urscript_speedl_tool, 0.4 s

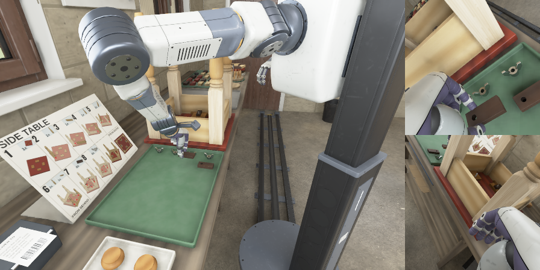R 356 319 1180, 0 99 -14, -93 -5 -37, 60, tips 15 9 124, 21 84 125, 4 85 126, -13 85 122, -28 87 109. L -93 464 718, 0 100 0, -25 0 -97, 11, tips 15 -30 124, 15 -66 125, 6 -44 63, -10 -43 56, -22 -41 51. Base. Camera 1284, -2 47 88, 100 3 0

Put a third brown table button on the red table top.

speedl(in_tool([0.000, 0.000, 0.000, 0.00, 0.00, 0.00]), a=5) # right
rq_move(95) # right
set_thumb([0.000, 0.000, 0.000]) # right
set_index([0.000, 0.000, 0.000]) # right
set_middle([0.000, 0.000, 0.000]) # right
set_ring([0.000, 0.000, 0.000]) # right
set_little([0.000, 0.000, 0.000]) # right
speedl(in_tool([0.000, 0.003, -0.032, 0.00, 0.00, 0.00]), a=5) # left
rq_move(255) # left
set_thumb([0.000, 0.000, 0.000]) # left
set_index([0.000, 0.000, 0.000]) # left
set_middle([0.000, 0.000, 0.000]) # left
set_ring([0.000, 0.000, 0.000]) # left
set_little([0.000, 0.000, 0.000]) # left
set_base([0.000, 0.000, 0.000])
